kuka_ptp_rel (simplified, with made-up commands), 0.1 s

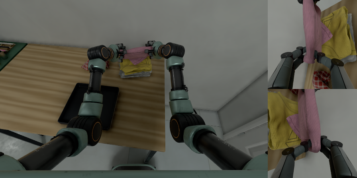R joints 34 -9 78 15 -59 -16, 759 -88 976, 77 36 -53, 55 7 83, 0, tips 0 -6 142, 12 10 146, -12 9 146. L joints 33 -12 79 13 -60 -8, 744 64 964, 74 -38 -56, -62 -5 -79, 3, tips 0 8 142, 12 -13 146, -12 -13 146. Torso joints 706. Base. Head 0 54. Camera 128 0 1457, 58 0 -81, 0 -100 0

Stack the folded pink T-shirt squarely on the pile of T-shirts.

R: PTP_REL {A1 -0.69, A2 0.01, A3 0.44, A4 0.37, A5 0.34, A6 -0.41}
L: PTP_REL {A1 -0.53, A2 0.16, A3 0.17, A4 0.76, A5 0.35, A6 -0.72}
L: GRIP(0.0)
